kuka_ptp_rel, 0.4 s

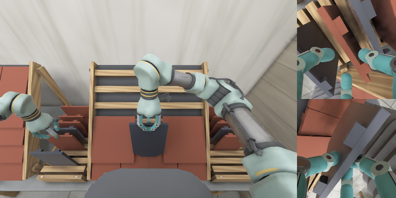R joints 84 12 -70 110 -129 138 48, 357 1 1153, -21 0 -98, -98 0 21, 4, tips 0 -18 146, 4 4 146, -6 4 145. L joints 76 80 -87 97 -122 95 -11, 408 520 1008, 0 0 -100, 100 0 0, 41, tips 0 28 147, 25 -14 147, -25 -14 147. Torso joints 495. Base. Head 0 42. Camera 111 3 1537, 74 0 -67, 0 -100 0

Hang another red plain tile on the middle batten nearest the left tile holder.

R: PTP_REL {A1 -2.08, A2 0.57, A3 -1.64, A4 -0.09, A5 -1.39, A6 -2.00, A7 -0.20}
R: GRIP(28.2)
L: PTP_REL {A1 -1.77, A2 -0.36, A3 -0.32, A4 -0.72, A5 0.58, A6 -2.64, A7 0.85}
L: GRIP(21.4)
L: SET_thumb({thumb_x 0.0, thumb_y -5.7, thumb_z -1.6})
L: SET_index({index_x -6.1, index_y 3.3, index_z -2.1})
L: SET_middle({middle_x 6.1, middle_y 3.2, middle_z -2.0})
